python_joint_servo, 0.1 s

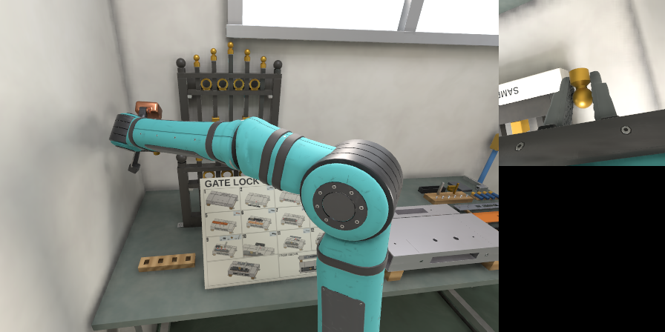R joints -27 4 95 -55 54 77, 794 210 270, 76 -36 -55, 44 90 3, 21. Base. Camera -70 323 615, 78 -44 -44, -47 -88 3
arm.servo_j([-0.473, 0.061, 1.655, -0.957, 0.942, 1.348])
arm.gripper.move(0.021)
base.move(0.000, 0.000, 0.000)

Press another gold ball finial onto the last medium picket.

arm.servo_j([-0.435, 0.007, 1.610, -0.850, 1.124, 1.215])
arm.gripper.move(0.000)
